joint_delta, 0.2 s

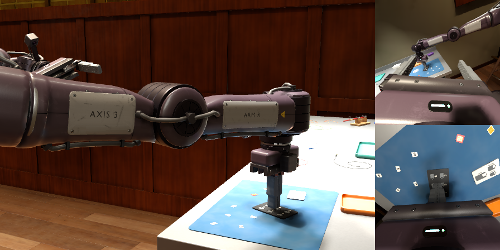R joints 77 20 4 12 -61 -90 147, 680 -375 22, 0 0 -100, 96 -28 0, 0. L joints 74 54 -63 96 -32 53 -131, 520 46 283, -10 -99 -7, -92 12 -38, 110. Torso joints 648. Camera -146 -679 340, 83 53 -17, 54 -84 0

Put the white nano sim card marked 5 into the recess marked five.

R501500500499501499499500 L495499505499494499494500 T499
